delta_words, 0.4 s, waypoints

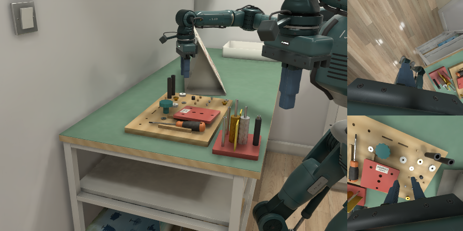R 49 354 1275, 1 100 -1, -24 1 97, 31. L 207 207 565, 0 100 0, -45 0 89, 0. Base. Camera 1310, 1 39 92, 100 -1 0

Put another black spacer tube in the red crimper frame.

R left 51 down 10 away 76 tipaway 0 L right 0 open 1 B500500500
